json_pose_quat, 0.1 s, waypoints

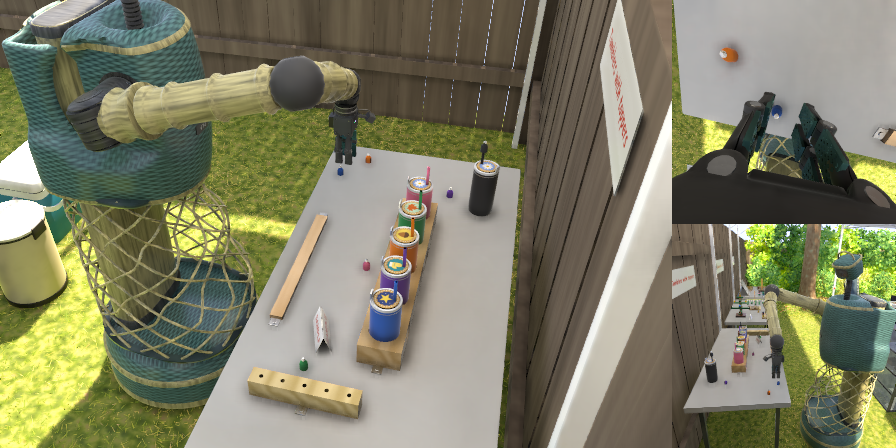R 527 250 81, 1 -1 -100, 7 -100 1, 35. Base. Camera 1066 -1313 1147, -27 73 -63, 94 34 -1
{"arm": {"position": [0.527, 0.250, 0.081], "rotation": [0.003, 0.999, 0.033, 0.003], "gripper": 0.035}, "base": [0.000, 0.000, 0.000]}

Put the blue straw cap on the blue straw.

{"arm": {"position": [0.523, 0.253, 0.069], "rotation": [0.003, 0.999, 0.033, 0.004]}}
